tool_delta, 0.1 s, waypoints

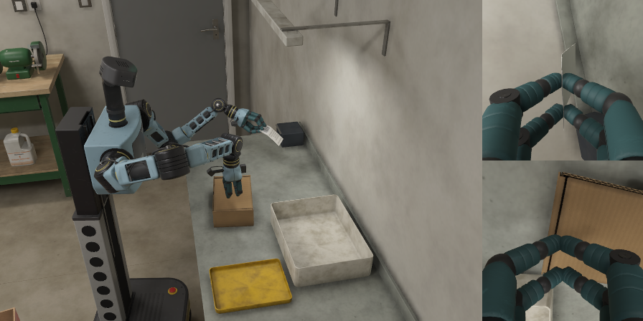R -58 1077 1473, 0 100 0, -25 0 97, 0, tips 19 -7 127, 19 4 125, -19 5 126, -19 -6 126. L 69 1050 1944, 87 37 -32, -35 93 14, 0, tips 19 5 130, 19 -6 130, -19 -4 131, -19 7 130. Base. Camera 1222, -1 53 85, 100 2 0

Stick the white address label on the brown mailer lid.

R500500500500499499500t500521486i500471476m500470475r500530474 L550501496500520508500t500491496i500514493m500515492r500486493 B500500500
